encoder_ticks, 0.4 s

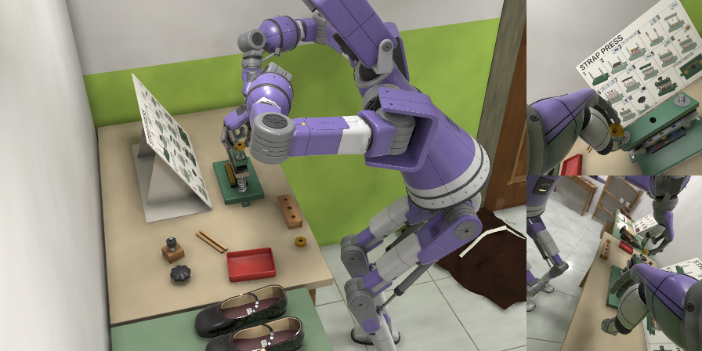R joints 106 73 -70 113 117 -73 -54, 421 -220 142, 0 0 -100, 0 100 0, 49, tips 15 15 124, 24 79 126, 7 79 126, -10 40 66. L joints 132 26 -90 123 66 -102 109, 464 25 186, 0 0 -100, -96 -27 0, 23, tips 15 -27 124, 24 -64 125, 5 -65 125, -10 -43 56. Torso joints 366. Base. Camera 335 1490 1155, 4 -80 -59, -100 -2 -3
3249,2874,1249,3329,3377,1212,1436,49,15,15,124,24,79,126,7,79,126,-10,40,66,3548,2341,1020,3447,2798,890,3291,23,15,-27,124,24,-64,125,5,-65,125,-10,-43,56,366,0,0,2048

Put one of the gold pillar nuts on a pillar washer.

3249,2874,1249,3329,3377,1212,1435,49,15,15,124,24,79,126,7,80,126,-10,40,65,3541,2341,1015,3446,2789,894,3292,8,15,-43,119,23,-58,123,5,-56,121,-10,-42,56,366,0,0,2048
